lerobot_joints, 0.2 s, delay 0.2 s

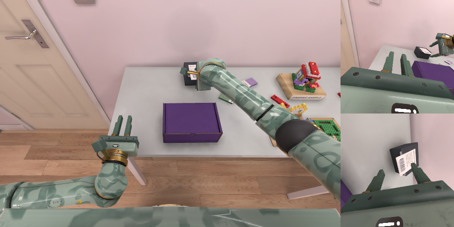R joints 51 17 -53 73 37 -70 -29, 657 -126 119, 68 7 -73, 73 6 68, 73. L joints 24 43 -82 124 -35 -96 124, 398 152 171, 100 -2 -3, -2 -100 -2, 20. Torso joints 405. Base. Head 0 55. Camera 117 0 611, 57 0 -82, 0 -100 0
{"right_j1.pos": 51.0, "right_j2.pos": 16.8, "right_j3.pos": -52.5, "right_j4.pos": 72.9, "right_j5.pos": 37.4, "right_j6.pos": -70.4, "right_j7.pos": -29.1, "right_grip.pos": 66, "left_j1.pos": 24.1, "left_j2.pos": 43.4, "left_j3.pos": -82.4, "left_j4.pos": 124.5, "left_j5.pos": -35.0, "left_j6.pos": -95.6, "left_j7.pos": 123.7, "left_grip.pos": 18, "t1.pos": 404.5, "forward.pos": 0.0, "left.pos": 0.0, "turn_left.pos": 0.0, "pan.pos": 0.0, "tilt.pos": 55.0}

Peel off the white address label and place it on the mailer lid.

{"right_j1.pos": 49.8, "right_j2.pos": 16.9, "right_j3.pos": -50.8, "right_j4.pos": 73.0, "right_j5.pos": 34.5, "right_j6.pos": -70.8, "right_j7.pos": -29.1, "right_grip.pos": 66, "left_j1.pos": 24.0, "left_j2.pos": 43.4, "left_j3.pos": -82.4, "left_j4.pos": 124.6, "left_j5.pos": -35.0, "left_j6.pos": -95.7, "left_j7.pos": 123.6, "left_grip.pos": 18, "t1.pos": 404.2, "forward.pos": 0.0, "left.pos": 0.1, "turn_left.pos": 0.0, "pan.pos": 0.0, "tilt.pos": 55.0}
